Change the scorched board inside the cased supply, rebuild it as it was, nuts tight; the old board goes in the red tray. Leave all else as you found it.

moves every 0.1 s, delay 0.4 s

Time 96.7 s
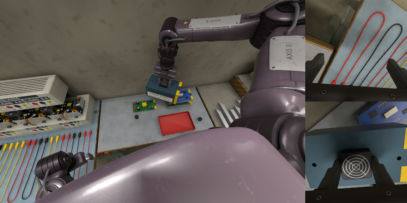C558 R515626357501600500592499462050e577534325 L411657255482598503417487445110e449609167

R452510486500518500500e451501502
R451510487501517501500
R453511487501517500500
R452510487500518501500
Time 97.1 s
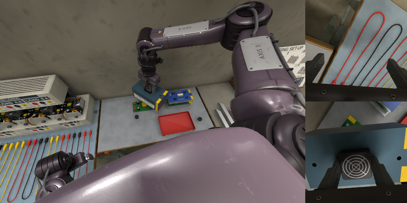C558 R493632351500600500579500438050e559538330 L411657255482598503417487445110e449609167

R453513487500518501500
R455517487500517500500
R461524488500517500500
R470532491501517501500
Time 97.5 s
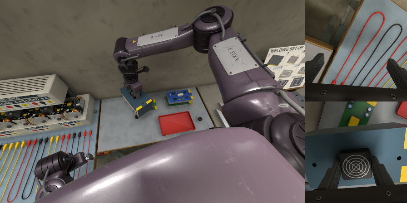C558 R472638346501600500559500419050e539541331 L411657255482598504417487445110e450609167

R482535495501515501500
R494532498500512500500
R500524500500507500500
R502516500e492509494
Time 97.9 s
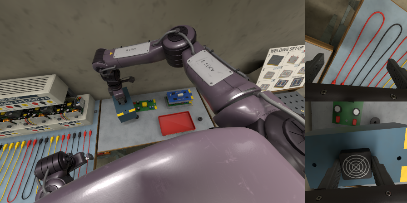C558 R452646341501600500535499406050e519551325 L411657255482598504417487445110e450609167

R502508499e495503496
hold
hold
R502498499500501500500
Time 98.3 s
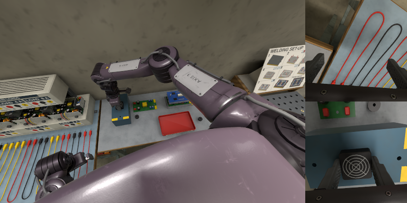C558 R447661339500600500517500402050e511561320 L411657255482598504417487445110e450609167

hold
hold
R501499500500500500514
hold
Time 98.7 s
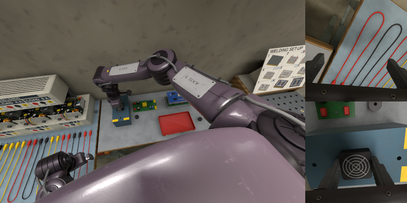C558 R446664339500600500517500402050e510562319 L411657255482598504417487445110e450609167

R502499499
hold
hold
hold
